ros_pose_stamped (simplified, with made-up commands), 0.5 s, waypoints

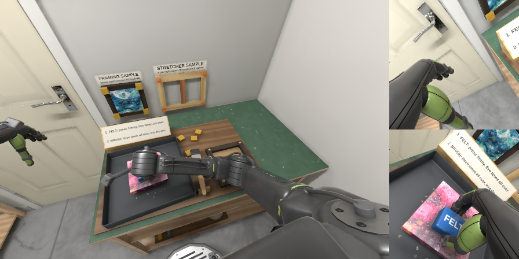R 447 55 891, 0 1 -100, 99 16 0, 39, tips 18 18 124, 24 72 125, 6 72 125, -10 43 56, -22 42 51. L 597 387 1011, 0 0 -100, -100 0 0, 96, tips 15 12 123, 21 -106 124, 4 -106 125, -13 -107 122, -28 -104 102. Base. Camera 97 -27 1429, 66 -25 -70, -35 -94 0
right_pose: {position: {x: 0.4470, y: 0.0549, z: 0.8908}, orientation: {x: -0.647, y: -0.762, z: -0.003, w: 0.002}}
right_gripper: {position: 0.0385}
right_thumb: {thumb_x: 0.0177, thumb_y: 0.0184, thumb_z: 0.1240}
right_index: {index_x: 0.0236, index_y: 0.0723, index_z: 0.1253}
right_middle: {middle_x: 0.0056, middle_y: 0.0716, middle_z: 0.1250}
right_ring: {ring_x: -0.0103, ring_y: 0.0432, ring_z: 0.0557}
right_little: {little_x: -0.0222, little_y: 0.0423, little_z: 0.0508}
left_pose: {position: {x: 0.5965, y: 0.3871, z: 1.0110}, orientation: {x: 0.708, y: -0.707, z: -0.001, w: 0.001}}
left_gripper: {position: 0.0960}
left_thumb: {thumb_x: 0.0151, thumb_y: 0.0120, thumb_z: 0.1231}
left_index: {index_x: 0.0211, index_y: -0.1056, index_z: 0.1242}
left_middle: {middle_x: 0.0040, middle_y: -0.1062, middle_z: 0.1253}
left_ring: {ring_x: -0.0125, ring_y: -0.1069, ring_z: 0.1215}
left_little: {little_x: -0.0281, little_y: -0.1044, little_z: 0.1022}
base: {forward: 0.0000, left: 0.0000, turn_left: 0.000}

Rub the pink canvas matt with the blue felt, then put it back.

right_pose: {position: {x: 0.4601, y: 0.0497, z: 0.8838}, orientation: {x: -0.650, y: -0.760, z: 0.003, w: 0.005}}
right_gripper: {position: 0.0234}
right_thumb: {thumb_x: 0.0187, thumb_y: 0.0574, thumb_z: 0.1110}
right_index: {index_x: 0.0215, index_y: 0.0529, index_z: 0.1202}
right_middle: {middle_x: 0.0052, middle_y: 0.0544, middle_z: 0.1192}
right_ring: {ring_x: -0.0107, ring_y: 0.0428, ring_z: 0.0552}
right_little: {little_x: -0.0218, little_y: 0.0422, little_z: 0.0508}
left_pose: {position: {x: 0.5975, y: 0.3884, z: 1.0099}, orientation: {x: 0.708, y: -0.707, z: -0.001, w: 0.002}}
